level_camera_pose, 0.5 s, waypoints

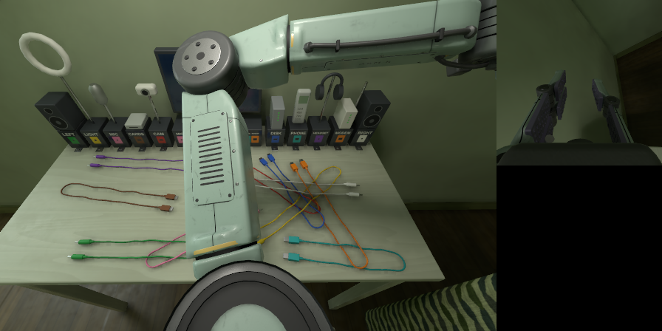R 509 162 380, 86 31 39, 9 67 -74, 38. Base. Head 0 50. Camera 572, 0 76 65, 100 0 0
R627541345586531539509567426038 B500500500 E500500

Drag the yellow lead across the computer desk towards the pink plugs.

R608577360554575539524531408038
